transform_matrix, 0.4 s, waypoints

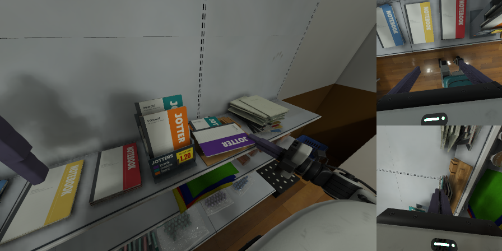R 363 -443 74, 98 21 0, 0 0 -100, 5. L 334 166 263, 0 0 -100, 0 -100 0, 128. Base. Head -28 36. Camera 147 -41 416, 71 -38 -59, -47 -88 0
right matrix: 0.208 0.000 0.978 0.363 -0.978 -0.004 0.208 -0.443 0.004 -1.000 -0.001 0.074; gripper: 0.005
left matrix: 1.000 0.000 0.000 0.334 0.000 -1.000 0.000 0.166 0.000 0.000 -1.000 0.263; gripper: 0.128
base: 0.000 0.000 0.000
head: -0.486 0.633

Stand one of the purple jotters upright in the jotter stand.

right matrix: 0.436 0.291 0.851 0.356 -0.844 -0.197 0.500 -0.432 0.313 -0.936 0.160 0.213; gripper: 0.000
head: -0.485 0.633
